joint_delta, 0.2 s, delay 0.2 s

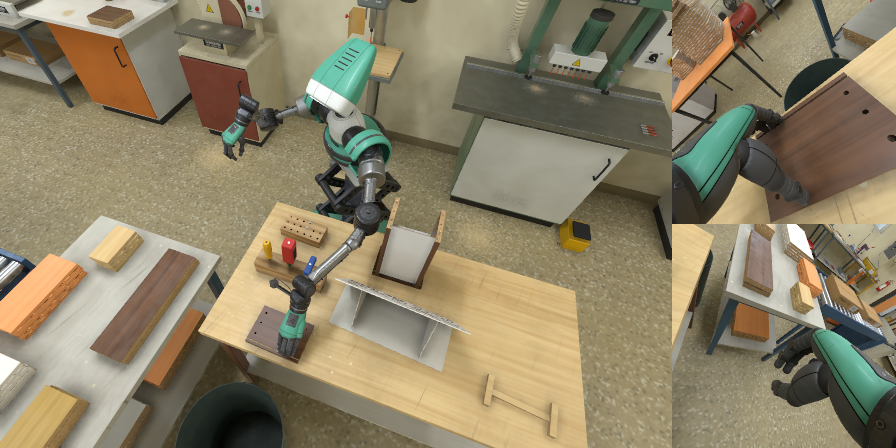R joints 74 24 -33 112 45 -108 31, 538 -82 225, 4 0 -100, 95 31 3, 16, tips 15 31 125, 24 62 126, 6 62 125, -10 40 66, -21 39 59. L joints 89 64 -78 46 -111 52 -149, 615 655 30, 1 0 -100, -75 -66 0, 96, tips 15 12 123, 21 -106 124, 4 -106 125, -12 -107 122, -28 -104 102. Torso joints 175. Base. Camera 683 1072 1209, -29 -53 -80, -89 45 3

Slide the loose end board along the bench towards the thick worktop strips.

R501499499498499500500500t500499500i500500500m500500500r500500500l500500500 L495494500490504494496500t501501500i500500500m500500501r500500500l500500500 B500500500
